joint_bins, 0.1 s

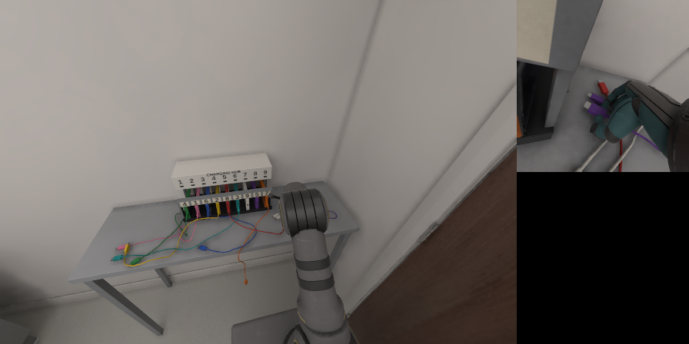R joints -5 35 -19 103 -5 1 44, 593 -112 862, 22 16 -96, 75 -66 7, 5, tips 15 26 90, 15 50 91, 6 37 59. Torso joints 515. Base. Camera 26 141 1503, 79 -17 -59, -21 -98 0

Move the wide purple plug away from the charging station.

129 125 129 128 128 130 127 0 128 128 128 128 128 128 128 128 127 128 128 128 128
